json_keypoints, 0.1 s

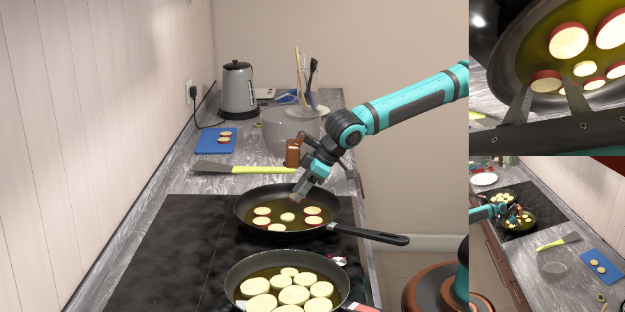R 690 -81 49, 51 -24 -83, 43 90 0, 46. Camera 1311 1169 717, -31 -88 -37, -93 35 -5
{"arm": {"points": [629.1, -52.5, 147.9, 675.8, -111.1, 48.4, 704.2, -51.1, 48.6]}}

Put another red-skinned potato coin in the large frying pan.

{"arm": {"points": [629.1, -53.0, 145.9, 676.1, -110.9, 46.3, 704.1, -51.8, 46.6]}}
